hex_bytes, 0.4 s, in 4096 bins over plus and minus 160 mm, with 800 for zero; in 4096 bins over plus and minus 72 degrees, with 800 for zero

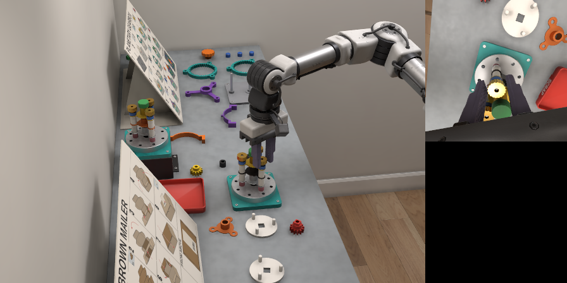R 102 815 1150, 0 100 0, -80 0 -59, 29. Base. Camera 1740, -1 55 83, 100 3 0

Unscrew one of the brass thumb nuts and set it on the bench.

7F68217F97FD808C92DE9800800800
